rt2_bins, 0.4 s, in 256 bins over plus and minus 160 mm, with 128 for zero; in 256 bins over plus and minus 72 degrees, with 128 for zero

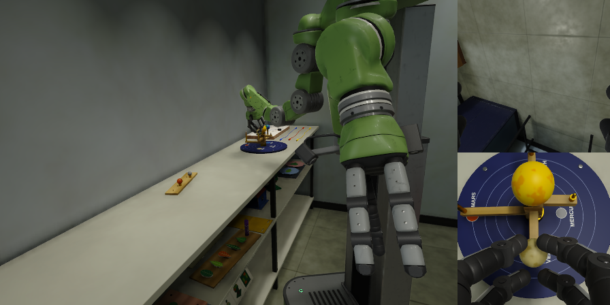R 225 -718 136, -24 -40 -88, -86 50 0, 7, tips 19 -13 146, 18 11 147, -18 11 147, -18 -11 147. L 293 674 247, 4 50 -87, -54 -72 -44, 126, tips 18 74 147, 18 -74 147, -18 -74 147, -18 74 147. Base. Camera 470 925 437, -3 -97 -25, -100 5 -7

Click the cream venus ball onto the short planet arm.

0 128 127 124 128 128 128 255 128 132 128 128 125 128 128 125 128 128 131 128 128 128 128 128 128 128 0 128 128 128 128 128 128 128 128 128 128 128 128 128 128 128
